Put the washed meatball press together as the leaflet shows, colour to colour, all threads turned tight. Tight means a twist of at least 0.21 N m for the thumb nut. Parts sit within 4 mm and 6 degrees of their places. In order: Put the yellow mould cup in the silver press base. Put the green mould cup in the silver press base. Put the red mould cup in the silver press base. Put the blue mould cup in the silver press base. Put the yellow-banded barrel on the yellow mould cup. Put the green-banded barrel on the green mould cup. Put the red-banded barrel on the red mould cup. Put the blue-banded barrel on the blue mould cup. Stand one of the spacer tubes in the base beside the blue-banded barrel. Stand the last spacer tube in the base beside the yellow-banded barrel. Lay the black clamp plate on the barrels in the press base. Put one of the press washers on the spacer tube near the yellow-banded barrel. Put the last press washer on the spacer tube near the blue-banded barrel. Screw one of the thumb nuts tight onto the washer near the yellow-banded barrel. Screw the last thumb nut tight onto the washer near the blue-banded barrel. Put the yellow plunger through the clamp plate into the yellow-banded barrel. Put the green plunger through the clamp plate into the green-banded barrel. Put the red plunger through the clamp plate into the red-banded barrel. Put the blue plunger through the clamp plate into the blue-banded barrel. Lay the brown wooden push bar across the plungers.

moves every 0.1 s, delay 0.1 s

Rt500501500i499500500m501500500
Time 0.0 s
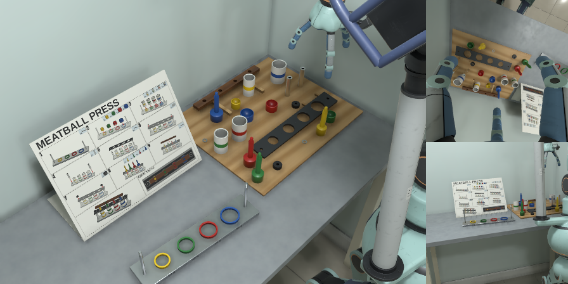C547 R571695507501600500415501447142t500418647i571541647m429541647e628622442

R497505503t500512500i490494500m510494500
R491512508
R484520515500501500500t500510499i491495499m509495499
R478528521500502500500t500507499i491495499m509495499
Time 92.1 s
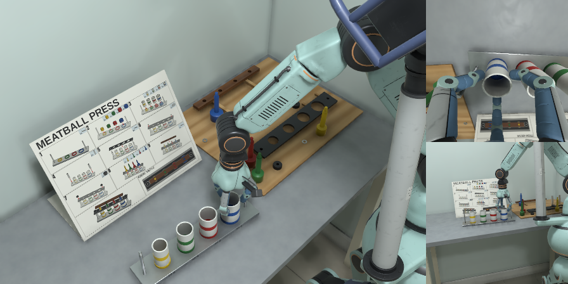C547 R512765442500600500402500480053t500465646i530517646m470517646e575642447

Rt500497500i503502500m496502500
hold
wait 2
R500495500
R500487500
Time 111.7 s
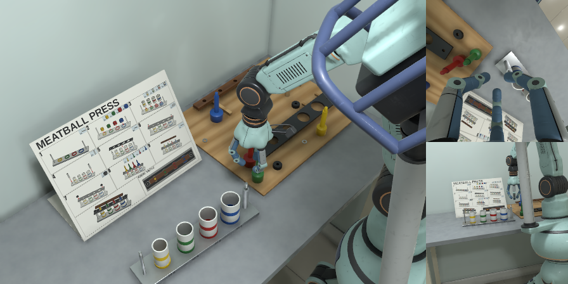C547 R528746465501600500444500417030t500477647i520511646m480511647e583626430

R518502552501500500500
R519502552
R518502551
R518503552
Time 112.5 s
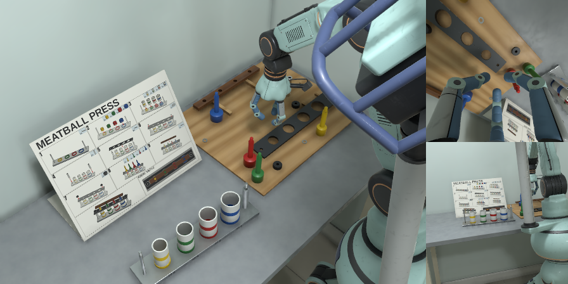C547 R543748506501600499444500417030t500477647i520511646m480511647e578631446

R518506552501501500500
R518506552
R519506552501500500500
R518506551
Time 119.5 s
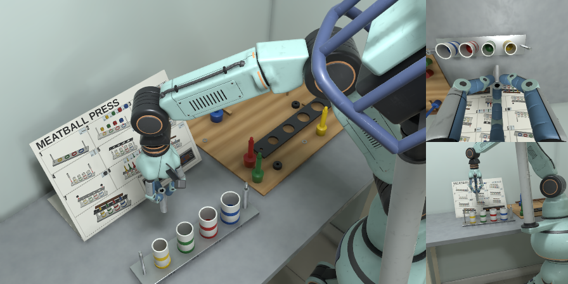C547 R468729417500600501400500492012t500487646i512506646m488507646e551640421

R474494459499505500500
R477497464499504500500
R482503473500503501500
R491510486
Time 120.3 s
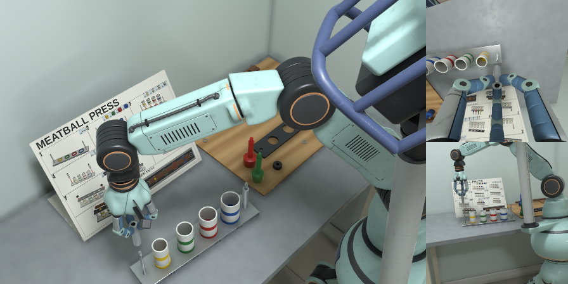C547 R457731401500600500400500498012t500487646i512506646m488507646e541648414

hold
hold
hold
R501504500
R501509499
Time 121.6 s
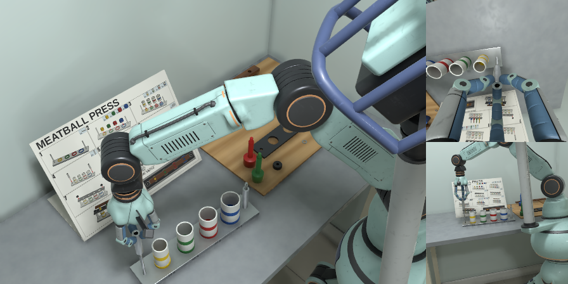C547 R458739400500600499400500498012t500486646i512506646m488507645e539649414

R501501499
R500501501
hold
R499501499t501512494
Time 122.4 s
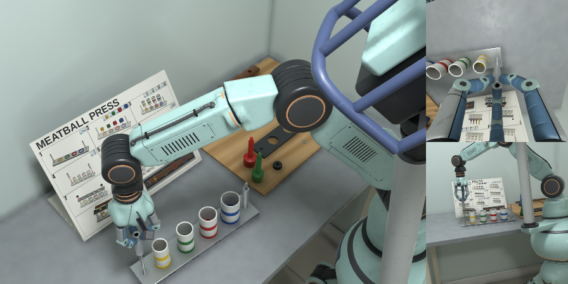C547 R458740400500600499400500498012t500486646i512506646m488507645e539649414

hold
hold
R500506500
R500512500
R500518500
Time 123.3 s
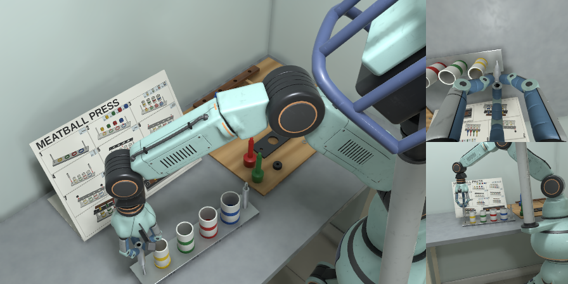C547 R458752400500600499400500498012t500486646i512506646m488507645e536652413

R500527500
R500521501
R500515501
R500510500
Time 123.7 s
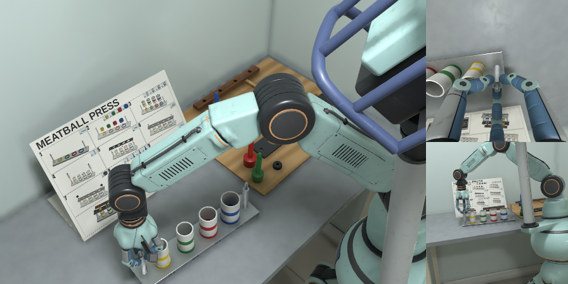C547 R458763400500600499400500498012t500486646i512506646m488507645e533656413

R500507500t501512494i482490488m514492492
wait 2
Rt501509495i486492492m511494494
Rt500503499i495497498m504498499
Rt500499500i501500500m499501500
Rt500497500i503502500m497502500
Rt500495500i504502500m496502500
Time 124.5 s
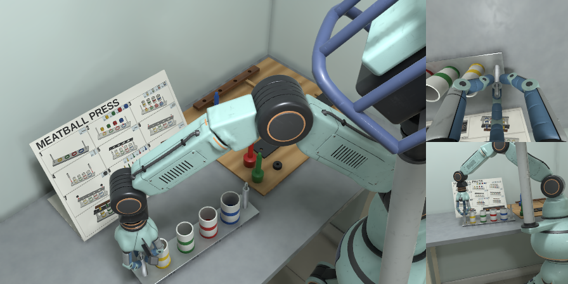C547 R458765400500600499400500498015t500485646i514507646m486508646e532658413

Rt500482500i515510500m484509500
Rt500478500i520512500m481511500
Rt500483500i516510500m485509500
hold
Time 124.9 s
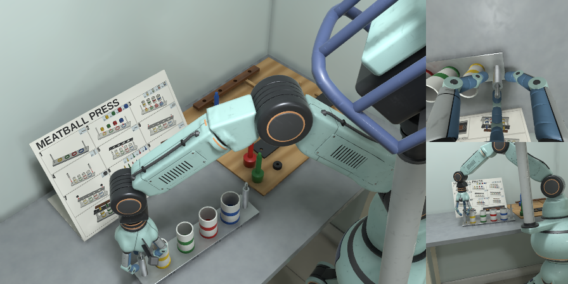C547 R458765400500600499400500498051t500466646i529516646m471516646e532658413

Rm497502501
hold
hold
R500498500
R500490500
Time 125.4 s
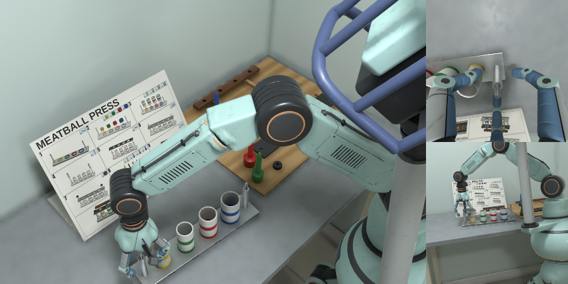C547 R458765400500600499400500498062t500461646i534519646m466520647e532658413

R500480500
R501468502
R505462506500501500500
R515470520500503500500
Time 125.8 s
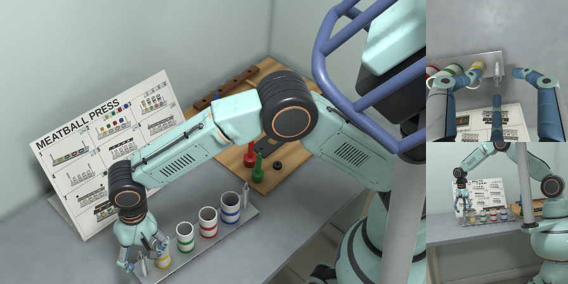C547 R458757400500600499400500498062t500461646i534519646m466520647e535654413

R526482534500505500500
R531490541500506500500
R533494542500506500500
R532495542501506500500
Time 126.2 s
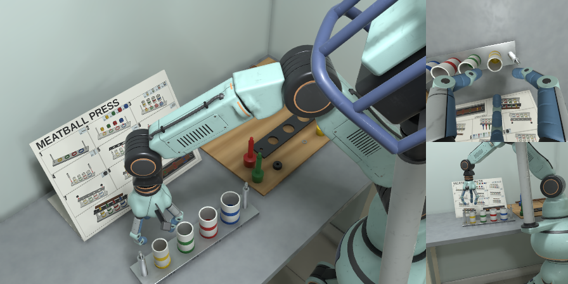C547 R468747413499600499400499505062t500461646i534519646m466520647e545644420

R532495542501507500500
R532495542501508499500
R532495542501508499500
R533496543501508500500
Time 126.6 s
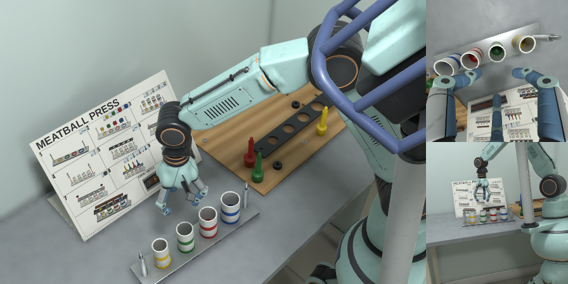C547 R482745431498600499401499515062t500461646i534519646m466520647e557636426

R532497542501508500500
R532498542501508500500
R532499542501508500500
R532501543501509500500
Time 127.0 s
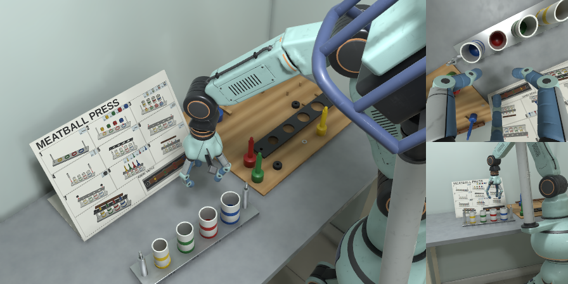C547 R498744452497600500404497528062t500461646i534519646m466520647e569631432

R532502542501509500500
R532503542501509500500
R532504543501509500500
R532506543502509500500
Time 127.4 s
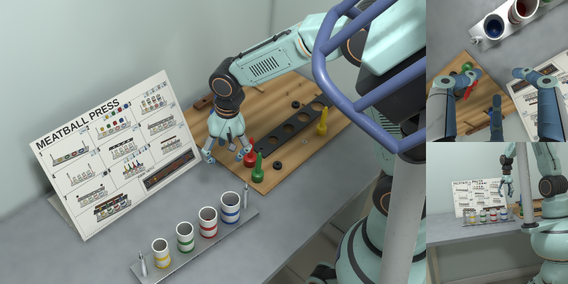C547 R512745470497600501409497541062t500461646i534519646m466520647e574629435

R532507542502508499500
R532508542501508499500
R531510542501509500500
R531511542502509500500
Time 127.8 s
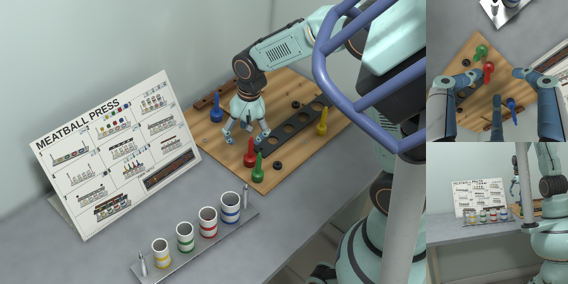C547 R524747486497600502414496551062t500461646i534519646m466520647e576630439

R532512542502508500500
R532513543501508500500
R531513542501508500500
R531513542502507499500
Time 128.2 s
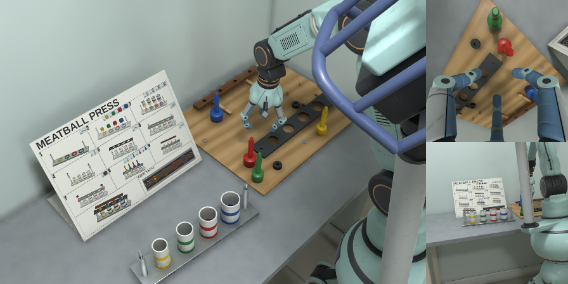C547 R540753507496600503422495562062t500461646i534519646m466520647e576634450

R531513542502506499500
R531513541501506500500
R531514540501506500500
R527515536501505500500
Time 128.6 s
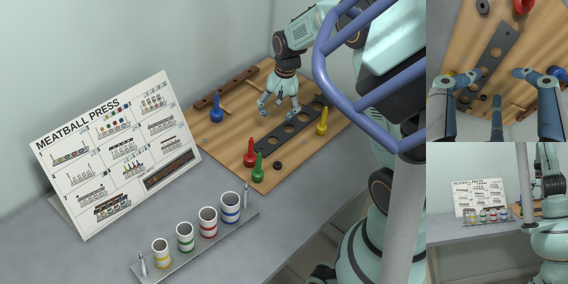C547 R552758523497600504428495569062t500461646i534519646m466520647e577638459

R522516529501504500500
R513516517
R505515507501501499500
R502510502
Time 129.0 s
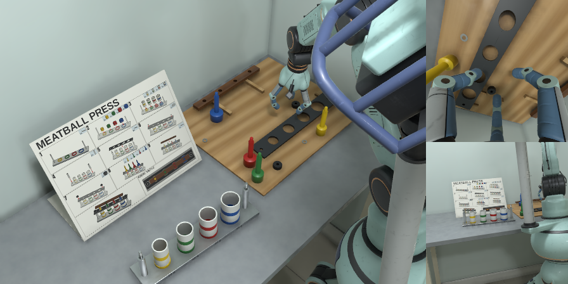C547 R561766535497600505432494573062t500461646i534519646m466520647e579645470

hold
R500500500
hold
Rt500488501i493496501m508495500
Rt500482500i495497502m505497502
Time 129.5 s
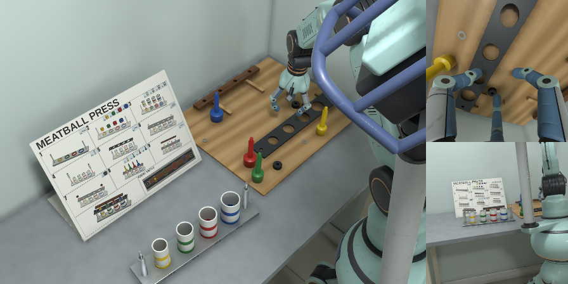C547 R562767536498600506432494573062t500461646i534519646m466520647e579645470

Rt500482500i495497502m505497502
Rt500487500i495497502m505497502
Rt500492500i495497501m505497501
Rt500494500i494497501m507496500
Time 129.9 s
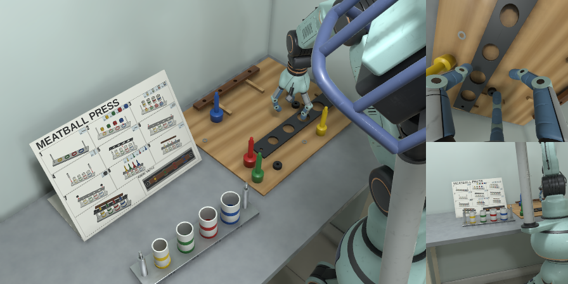C547 R561767536498600506432494573065t500440647i528515649m473515649e579645470

Rt500494500i493497500m508496499
Ri493496500m508495499
Rt500495501i492496499m508495499
Rt500496500i492495498m508495498
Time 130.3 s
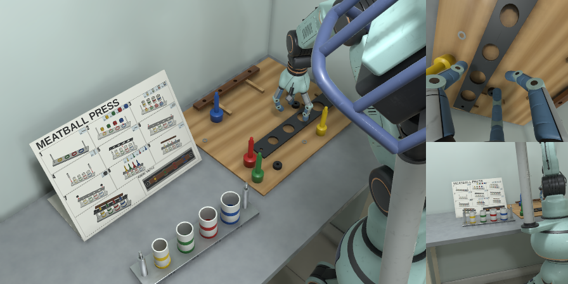C547 R561767536498600506432494573059t500434647i521512649m481511649e579645470

Rt500495500i491495498m507496498
Rt500494500
Rt500495500
R500502500t500495500
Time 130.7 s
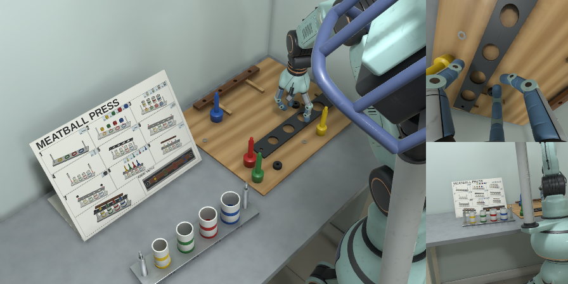C547 R561767536498600506432494573050t500427647i511506647m489506647e579645470

R500509500t500495499
R500516500500499501500
R499520501
R499520501
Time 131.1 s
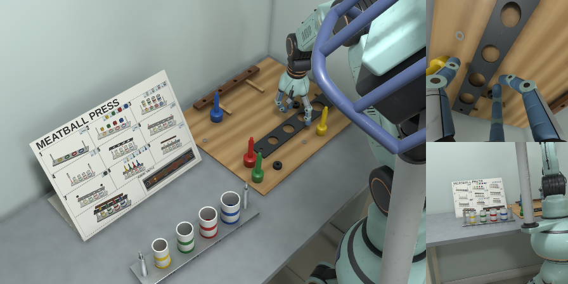C547 R561772536497600506431494572052t500421646i510506647m490506647e578648473

R500517501501500500500
R500511501
R500506500
hold
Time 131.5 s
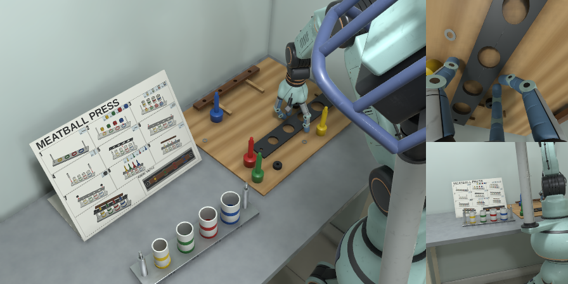C547 R561778536497600506431493572052t500421646i510506647m490506647e577651476

R500500500
hold
Rt500511501i495497500m504498500
Rt500517500
Rt500516500i495497500m504498500
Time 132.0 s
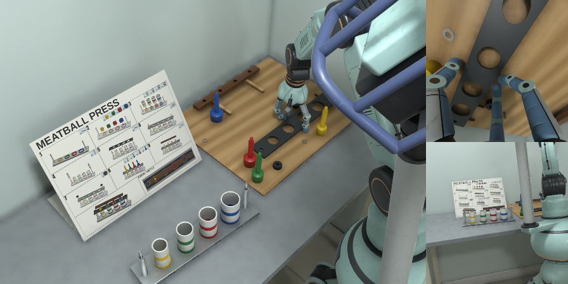C547 R561778536497600506431493572046t500427647i508505647m491505647e577651476

Rt500510500i496498500m505497500
Rt500511500i492495494m508495495
hold
Rt500513500i490493494m509494494
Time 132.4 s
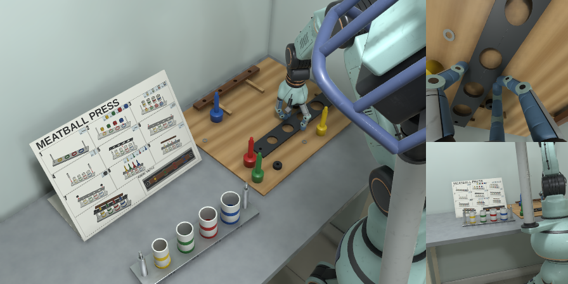C547 R561778536497600506431493572036t500436646i506504647m494504647e577651476

hold
hold
hold
R500500500
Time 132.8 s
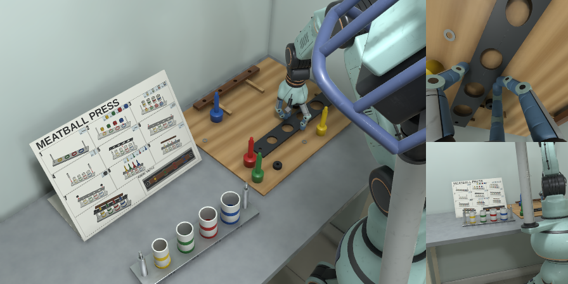C547 R561778536497600506431493572035t500438646i505504648m493505647e577650476

R500499500
R500499500
R500500500t500507500i489495494m511495495
R500498500t500508500i488494493m512495494
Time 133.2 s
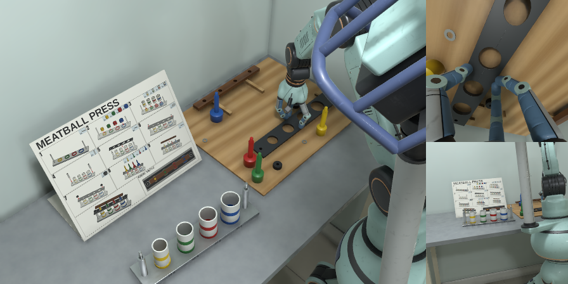C547 R561778536497600506431493572030t500444646i505502647m493502647e577650476

R499492500t500509500i487493492m513494493
R496485501500501500500t500510500i486493491m514493492
R490479502500502500500t500511500i484492491m515493491
R484474502500504500500t500512500i483491490m516492490
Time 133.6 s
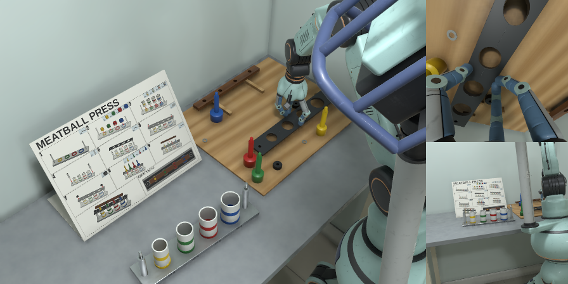C547 R559772536497600506432493573029t500444646i505502647m494502647e577648473

R475472502499506500500t500513500i482491489m517492489
R467471500498507499500t500514499i482490487m518491488
R460472494498507499500t500515499i481490486m519490487
R458474487498506499500t500516499i480489485m520490486
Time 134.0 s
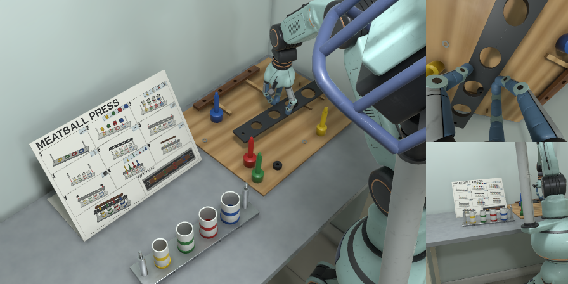C547 R546760536498600505440495580029t500444647i504502648m494502647e573645468

R458476479497505499500t500517499i479488484m521489485
R459479473497504500500t500518498i478488483m522489484
R463483468498503500500t500519498i477487482m523488483
R466485463498501500500t500520498i476487481m524488482
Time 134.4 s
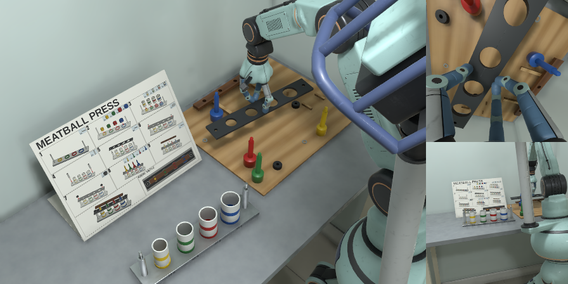C547 R528751525500600502446498584029t500444647i504502648m494502647e569643461

R468487459498500500500t500521498i475486480m525487481
R471489458498500500500t500522498i474486479m526486480
R472491456t500523497i474485478m527486479
R474492455499499500500t500524497i473485477m528485478
